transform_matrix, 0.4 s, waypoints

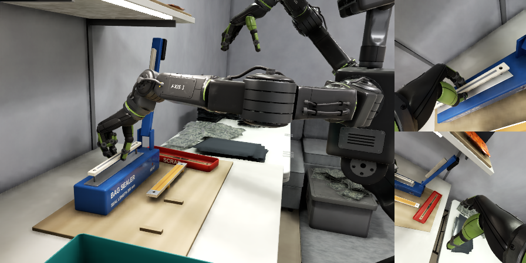R 423 69 405, 0 0 -100, 100 0 0, 96, tips 15 -12 123, 21 106 124, 4 106 125, -13 107 122, -28 104 102. L 595 464 113, 5 -3 -100, -96 -27 -4, 13, tips 16 -29 125, 25 -56 126, 7 -57 125, -10 -42 56, -22 -42 51. Base. Camera 39 1050 385, 46 -85 -25, -87 -48 4
right matrix: 0.000 1.000 0.001 0.423 1.000 0.000 -0.002 0.069 -0.002 0.001 -1.000 0.405; gripper: 0.096; thumb: 0.015 -0.012 0.123; index: 0.021 0.106 0.124; middle: 0.004 0.106 0.125; ring: -0.013 0.107 0.122; little: -0.028 0.104 0.102
left matrix: 0.271 -0.961 0.047 0.595 -0.962 -0.273 -0.032 0.464 0.044 -0.037 -0.998 0.113; gripper: 0.013; thumb: 0.016 -0.029 0.125; index: 0.025 -0.056 0.126; middle: 0.007 -0.057 0.125; ring: -0.010 -0.042 0.056; little: -0.022 -0.042 0.051
base: 0.000 0.000 0.000

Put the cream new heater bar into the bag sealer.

right matrix: 0.000 1.000 0.001 0.423 1.000 0.000 -0.003 0.069 -0.003 0.001 -1.000 0.405
left matrix: 0.263 -0.964 0.047 0.595 -0.964 -0.265 -0.033 0.464 0.044 -0.036 -0.998 0.106; gripper: 0.000; thumb: 0.019 -0.053 0.117; index: 0.021 -0.040 0.119; middle: 0.006 -0.051 0.122; ring: -0.011 -0.042 0.057; little: -0.021 -0.041 0.052
